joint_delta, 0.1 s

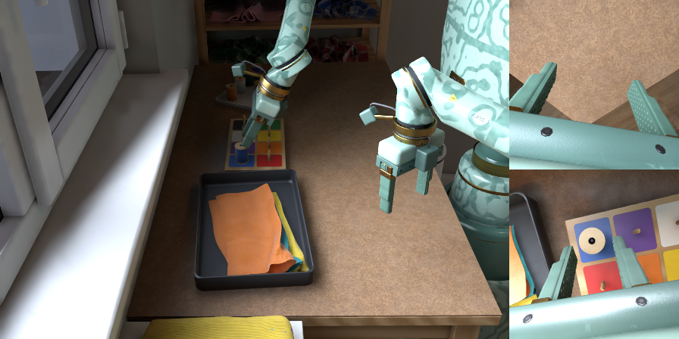R joints 87 13 -125 75 -137 60 -99, 575 -113 80, 44 -10 -89, -22 -98 0, 41. L joints 29 46 -42 120 98 -129 31, 359 243 127, -1 0 -100, -92 -40 1, 80. Torso joints 394. Base. Camera 761 990 715, -15 -83 -54, -98 20 -3

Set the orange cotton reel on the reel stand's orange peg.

R527524499553497523519500 B500500500
